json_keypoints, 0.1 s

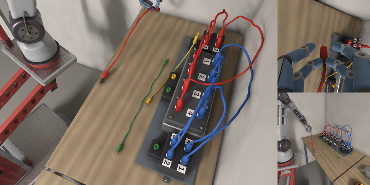R 780 -308 193, 35 -40 -85, 40 -76 52, 33, tips 18 -24 146, 18 24 147, -18 10 144, -18 -10 144. Base. Camera 30 -827 852, 41 34 -85, 64 -77 1
{"arm": {"points": [737.4, -259.9, 294.6, 769.4, -287.7, 179.2, 790.4, -327.6, 206.8], "thumb": [18.4, -24.4, 146.5], "index": [18.4, 24.4, 146.8], "middle": [-18.4, 9.8, 144.3], "ring": [-18.4, -9.9, 144.4]}, "base": [0.0, 0.0, 0.000]}

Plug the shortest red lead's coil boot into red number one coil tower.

{"arm": {"points": [771.1, -289.2, 290.1, 789.9, -331.4, 176.2, 815.9, -366.3, 205.6], "thumb": [18.4, -24.0, 146.4], "index": [18.4, 24.8, 146.7], "middle": [-18.4, -8.9, 134.5], "ring": [-18.4, 8.9, 134.5]}, "base": [-0.1, -0.1, 0.000]}
